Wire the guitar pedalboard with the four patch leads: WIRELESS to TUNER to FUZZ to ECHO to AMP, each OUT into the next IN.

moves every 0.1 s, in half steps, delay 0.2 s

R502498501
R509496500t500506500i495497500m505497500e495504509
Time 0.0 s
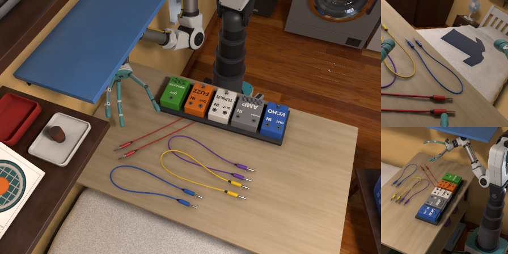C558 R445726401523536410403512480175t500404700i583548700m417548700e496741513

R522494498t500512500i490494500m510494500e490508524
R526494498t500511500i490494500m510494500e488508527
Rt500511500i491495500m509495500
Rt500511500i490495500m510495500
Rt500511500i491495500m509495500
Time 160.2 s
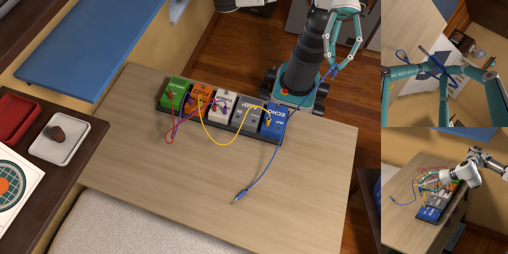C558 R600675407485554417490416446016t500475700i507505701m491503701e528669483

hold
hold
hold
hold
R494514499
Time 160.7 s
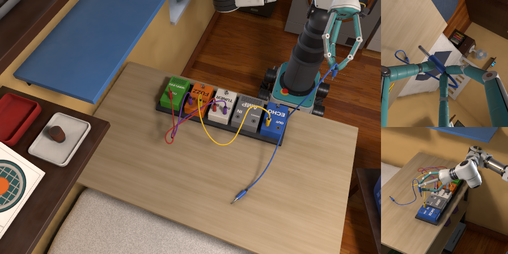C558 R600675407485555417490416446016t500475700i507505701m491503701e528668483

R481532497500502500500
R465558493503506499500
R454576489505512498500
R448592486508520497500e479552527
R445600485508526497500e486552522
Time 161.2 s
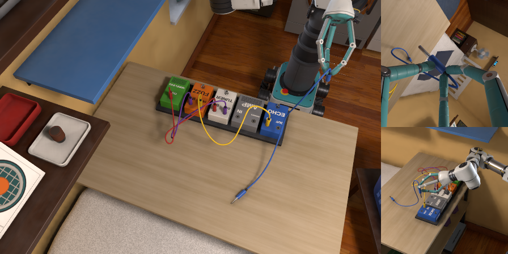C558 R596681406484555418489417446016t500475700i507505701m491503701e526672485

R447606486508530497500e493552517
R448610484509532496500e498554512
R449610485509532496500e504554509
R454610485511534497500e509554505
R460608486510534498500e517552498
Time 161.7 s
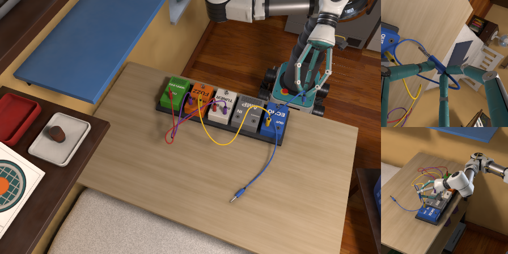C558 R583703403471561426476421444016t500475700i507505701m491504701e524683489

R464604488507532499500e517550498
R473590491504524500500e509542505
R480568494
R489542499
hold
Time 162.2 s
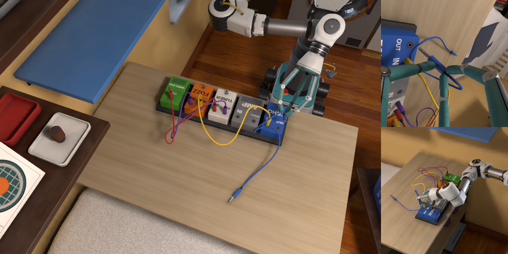C558 R574725401457565438463424446016t500475700i507505701m491504701e527693489

hold
hold
hold
R503506504497500510500
R503516508495500518500
R504516509
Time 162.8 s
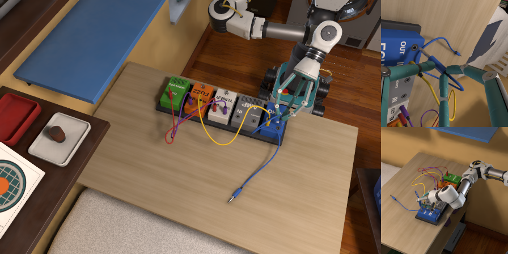C558 R573729401456565438462424447016t500475700i507505701m491504701e527696490

R503508506497500510500
hold
R504498502
hold
hold
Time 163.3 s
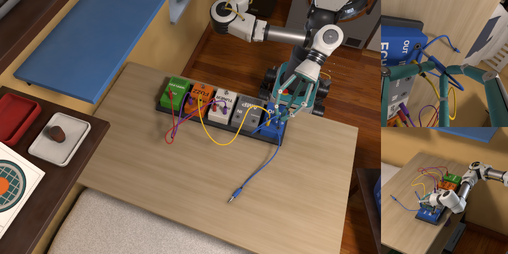C558 R573731402451560437469420448016t500475700i507505701m491504701e528697489

R502498501
R502502501
R502506501
R504512502
R507512504
R511512506
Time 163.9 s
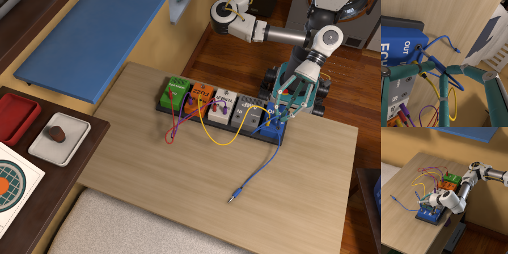C558 R573732402451560437469420448016t500475700i507505701m491504701e528697489

hold
hold
hold
hold
R504496505505500496500
R506496505510500489500
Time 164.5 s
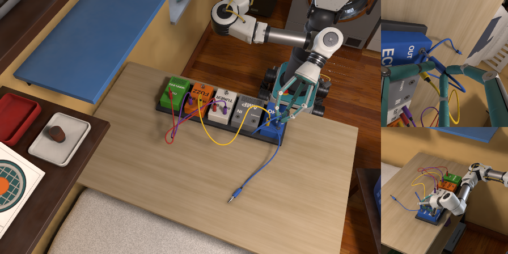C558 R574734403451560437469420448016t500475700i507505701m491504701e529699489

R506494505513500484500
R508494506514500482500
R508494506514500482500e490490506
R508496506514500482500
R507496504509500487500
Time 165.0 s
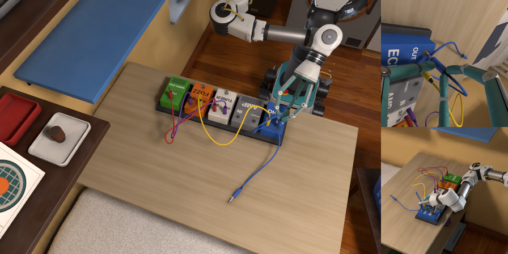C558 R575735404457568441462427443016t500475700i507505701m491504701e528699490

hold
hold
hold
hold
hold
hold
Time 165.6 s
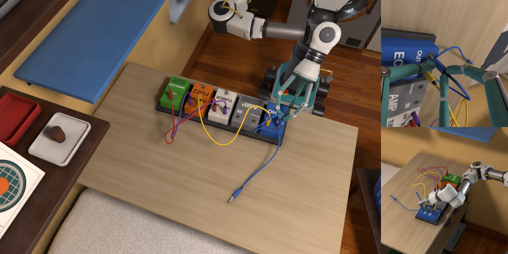C558 R576735404462574445457433439016t500475700i507505701m492504701e527697490

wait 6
R502500501
R499506502
R501516503
R502526505
R504532505
R505536507
R505536507
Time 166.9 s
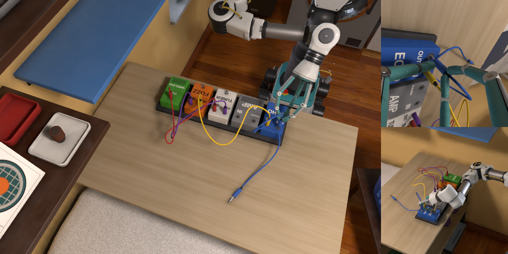C558 R576736405462574445457433440018t500475700i507507702m491506701e527698491

R507542508i493495498m506495498
R506542505i493492498m506492498
R504532502i493490497
R501512498e496496500
R497500494i493492497m507492498
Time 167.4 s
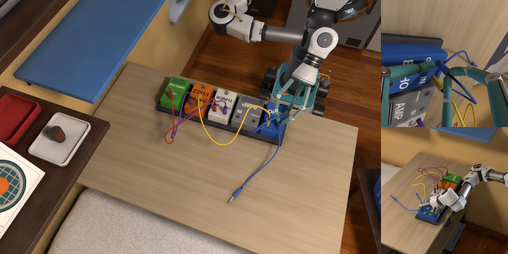C558 R576742406461573444458432440023t500475700i508512702m492511701e527702492

R495490493i495495498m504495499
R495486493
R497486494
Ri494499499m504500500
Ri494502499m504503500
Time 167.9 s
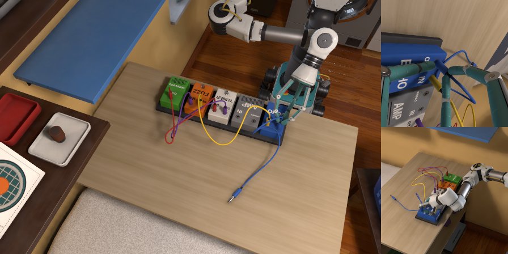C558 R576741405462574445457433440019t500475700i508509701m491508701e527700492

R502494501i495502499m504502500
Ri495500499m504501499
Ri495499499m504500499
R505490507t500504500i511503498m490505498
R515476519t500503500i514506497m486508497
R524454528503496504500i513505497m488506498e501476489
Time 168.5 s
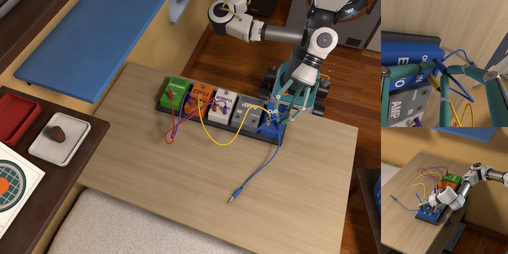C558 R575740404462574445457433439017t500475700i508507702m491505701e527700492

R531428532507490508500i504502500m497502500e496430478
R526416523513478518500i499500501m502499501e489378469
R518422509520464531500e488344471
R509438496529452540500i498499500e493358478
R503454486533444544500e499388488
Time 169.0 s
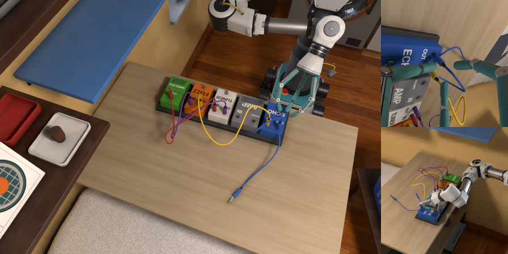C558 R579730409462574445463433435033t500478700i521512699m480512699e526690488

R500464479535442545500
R498468474535440545500
R496472469535442545500
R494476463535442545500
R492480460535442545500
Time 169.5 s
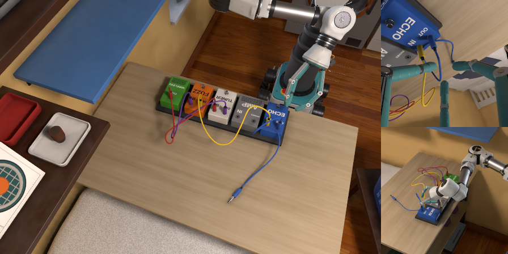C558 R579720406460574446511445417031t500478700i519511699m481511700e527667485

R487484455535440545500e511448497
R484488449535440545500
R481494445535440545500
R479500441536442544500e514482491
R475506440536442544500
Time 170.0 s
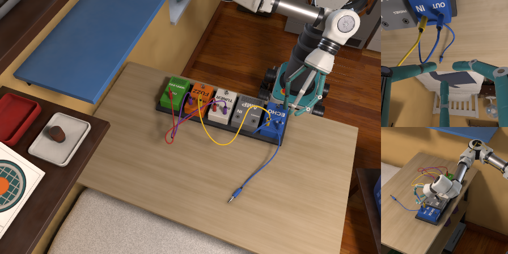C558 R577717397458574447559478422031t500478700i519511699m481511700e530656483

R473510436536442544500
R467516433536440544500
R465522434536440544500
R460530434536440544500
R457536435534442543500
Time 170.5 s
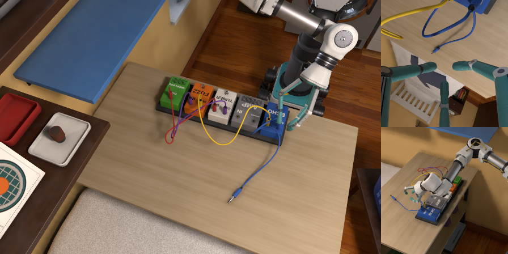C558 R571719384456574449587519454031t500478700i519511699m481511700e534652480

R453544435534442543500
R452550436534442543500e524510481
R450558440536442544500e526512480
R451564447536442544500e527516478
R450570453537442542500
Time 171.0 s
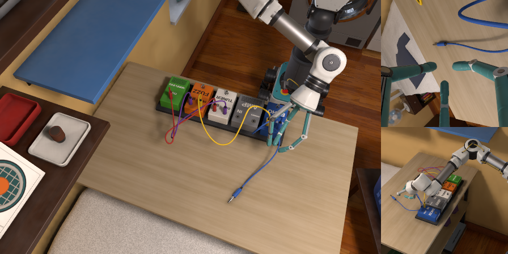C558 R561727370455574450585552500031t500478700i519511699m481511700e538652477

R451578461534446538500
R451588468530454534500
R459588479521466525500e506568489
R468578488510480515500e498570495
R477556497e494556499
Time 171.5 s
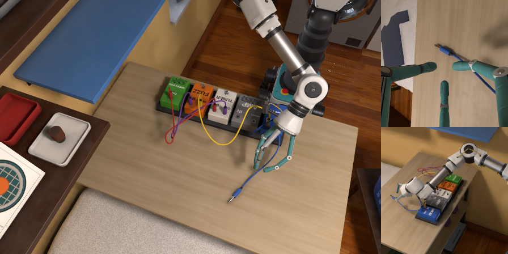C558 R550743360454574451559567545031t500478700i519511699m481511700e543657473

R488530501e496534500
Re498518499
hold
hold
R504498502t500497500i495497501m505497501
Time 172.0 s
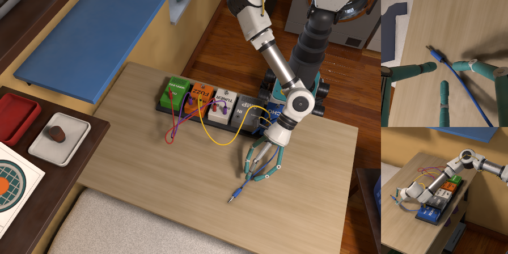C558 R545754359453573450550568553031t500478700i519511699m481511700e543666472

hold
Ri495497500m506497500
Ri494497499m506497499
hold
hold
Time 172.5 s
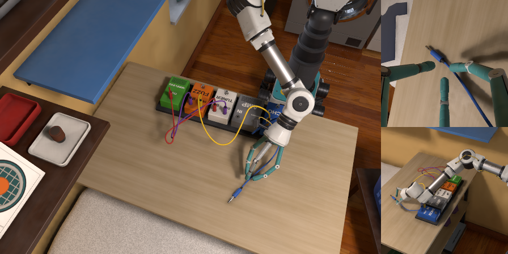C558 R545754359453573450550568553024t500475700i513508700m487508700e543666472

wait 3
R495500493
R486504484
R472514472
R466522466500498500500
R469526468
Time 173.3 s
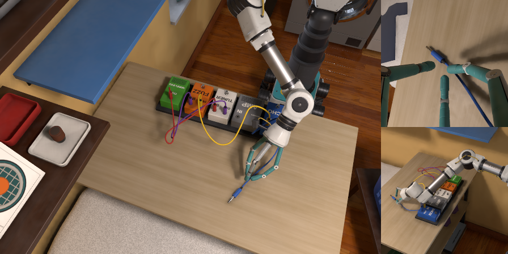C558 R545755358453573450550568553019t500475700i510506699m491506700e543667472

R476526476
R487524486
R493518492
R494514495
R497510494
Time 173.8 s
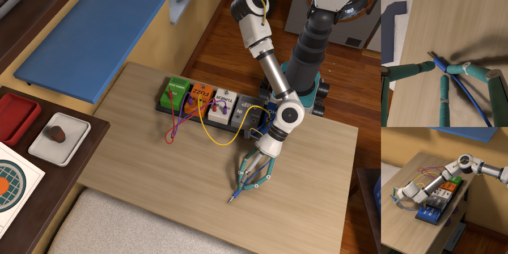C558 R539760352454573450550568554019t500475700i510506699m491506700e546673470

hold
hold
R502500501i499500500m500499500
hold
hold
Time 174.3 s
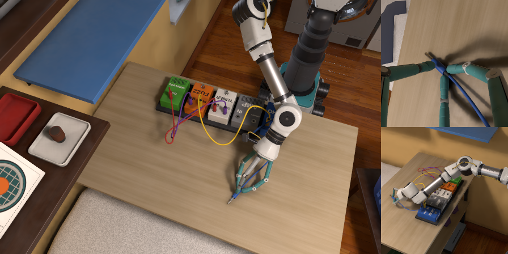C558 R537762350454573450550568553018t500475700i510505699m490505699e548675470

Ri499501501m501501501
Ri495499501m505500501
Ri495500501
Ri493500500m507501500
Ri491500499m509500499
Ri489500497m511500497
Ri490501497m511501497
Ri491502497m511502497
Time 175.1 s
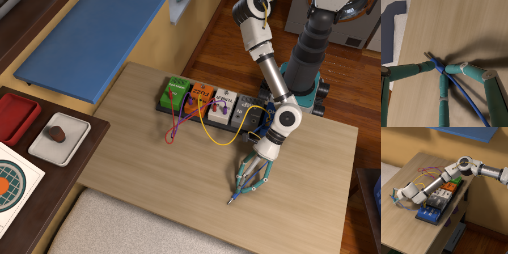C558 R538762350454573450550568553015t500475700i508504702m492504702e548675470

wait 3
R508480502502508501500
R512456502502516501500
R522422505500524500500
R527394512500528500500e531446485
R533376524500528500500e523430490
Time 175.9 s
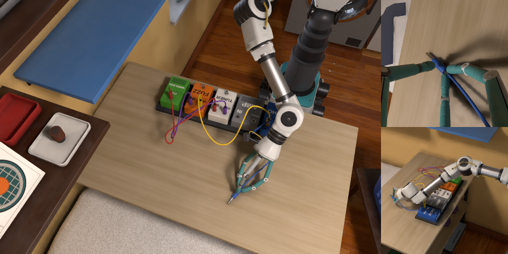C558 R538760350452573452551568552017t500475700i509506701m493506701e549674469

R533368536500528500500e517422493
R530368550500528500500
R527372561496528498500
R524378571489530490500
R521382581480534483500
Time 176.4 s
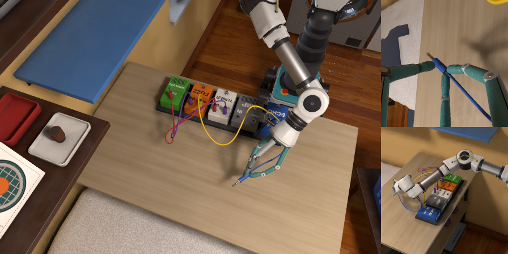C558 R543737356444573461561568541017t500475700i509506701m493506701e552660468

R519388589471538473500e433434555
R518394595465538468500e422438567
R515402600460538463500e413450581
R513410604460536461500e409464588
R510420607460536456500e403478598
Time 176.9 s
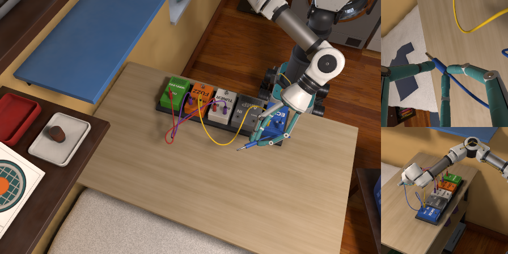C558 R547713372445575463576563514017t500475700i509506701m493506701e540645477

R507430607460534452500e405492604
R505444607462534448500e407504609
R502456603464532445500
R499472597465532441500
R496488590469530439500
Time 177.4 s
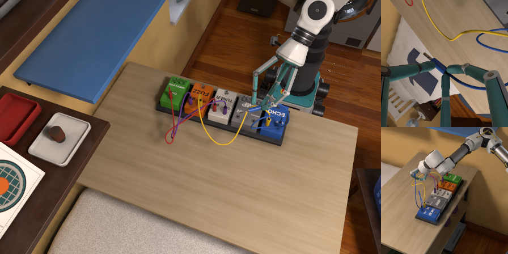C558 R550697393458577452591536478017t500475700i509506701m493507701e521640498

R492504579473530439500
R488516570477528436500
R485530558483528434500
R481544549485530434500
R476558537491530432500e467562607
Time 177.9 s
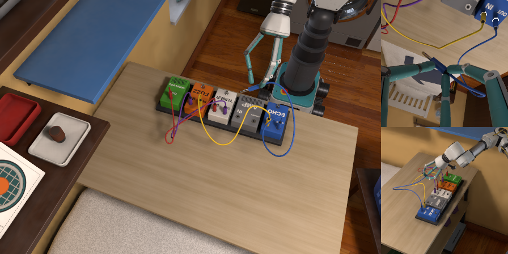C558 R550696411481579441588488455017t500475700i509506701m493506701e505649522

R474568527493530431500e475556604
R469576515498532431500
R467582507501532433500
R465592498504532437500
R465596489506528445500
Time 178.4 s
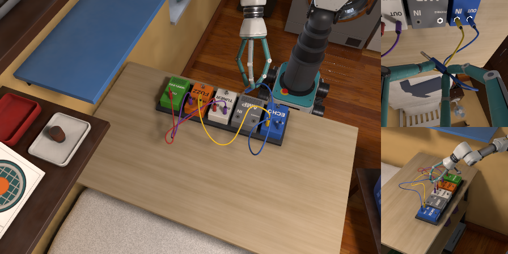C558 R546708418506577437560447440017t500475700i509506701m493506701e498661543

R470586484504520462500
R476568485503510477500
R488542489
hold
hold
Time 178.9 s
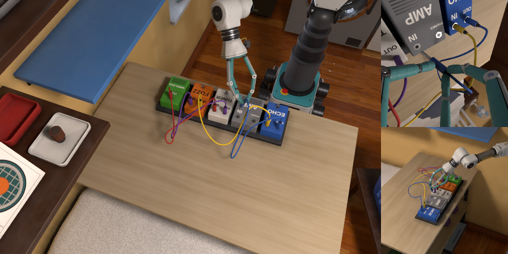C558 R540726416522575437527433430017t500475700i509506701m493506701e497669549

R502498501
hold
hold
hold
hold
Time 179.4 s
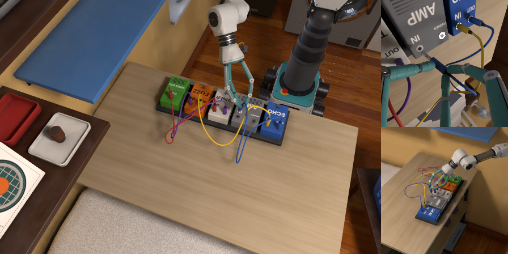C558 R539729415523574437525433430017t500475700i509506701m493506701e497670549

hold
hold
hold
hold
hold
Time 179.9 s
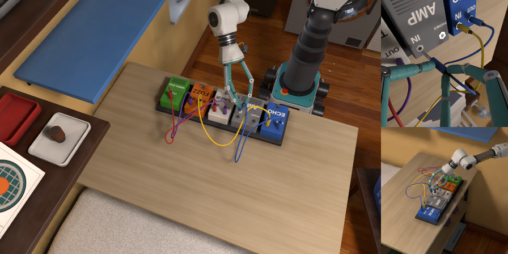C558 R539729415523574437526433430017t500475700i509506701m493506701e497670549

R505508498
R508516497
R508518497
hold
hold
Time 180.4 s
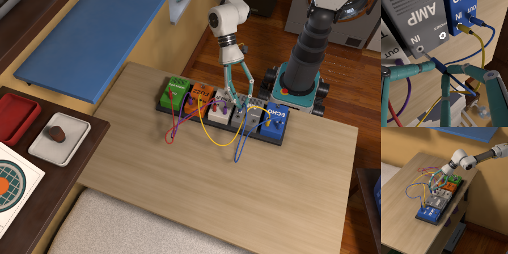C558 R539730415523574437526433430017t500475700i509506701m493506701e497670548

hold
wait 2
R501498503
R500500504
R498504504
R500510504
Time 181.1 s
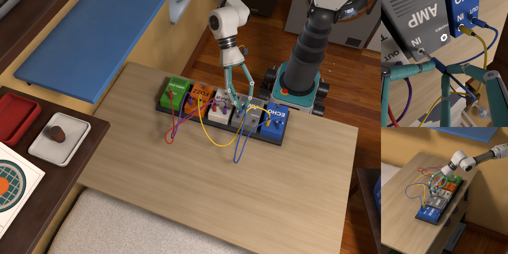C558 R540732414523574437526433430017t500475700i509506701m493506701e497671548

R500512504
R501512507
R501506507
hold
hold
